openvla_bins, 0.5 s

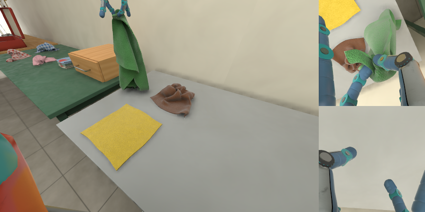R 381 81 133, 0 77 64, -29 -61 73, 60, tips 0 -37 124, 96 0 109, 0 36 123, -92 0 112. L -162 -354 438, -1 76 64, -93 -25 28, 6, tips 0 12 121, 81 0 120, 0 -7 119, -76 0 121. Base. Head 34 40. Camera 407, 0 -76 -65

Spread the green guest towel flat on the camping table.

128 128 128 128 128 128 120 128 128 128 128 128 128 128 128 128 128 128 128 128 81 79 128 128 128 0 128 128 128 128 128 128 128 128 128 128 128 128 128 128 128 128 128
